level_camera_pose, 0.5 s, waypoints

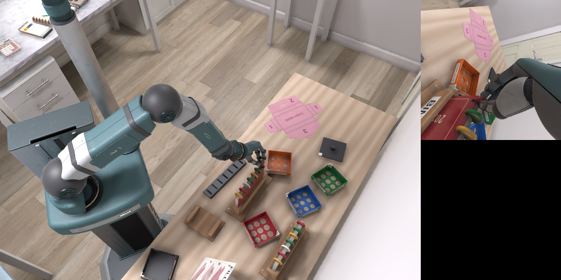R 118 1125 641, 41 88 -24, 58 -5 81, 0, tips 15 39 124, 23 54 125, 6 54 125. Base. Camera 1285, -6 83 56, 100 7 0
R530781410541588476558495581000t500500500i500500500m500500500 B500500500

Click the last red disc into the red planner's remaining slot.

R530785410542588476558494581000t502518493i498490496m500492496
